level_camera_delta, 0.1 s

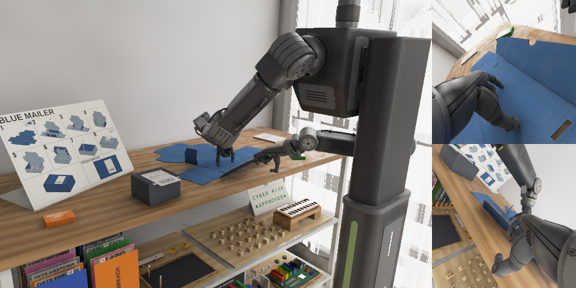R 190 451 1259, -31 94 13, -87 -33 36, 28, tips 13 11 91, 13 68 91, 5 37 62, -8 34 55, -18 33 50. L 50 474 1398, 7 100 -7, -71 -1 -70, 47, tips 12 2 104, 13 -80 104, 5 -37 63, -8 -34 55, -17 -33 50. Base. Camera 487, 1 27 96, 100 -2 0

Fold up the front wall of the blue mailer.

R499501501500500501500t499500500i501500500m500500500r500500500l500500500 L507511493497504497485t508491501i502502501m500500500r500500500l499500500 B500500500
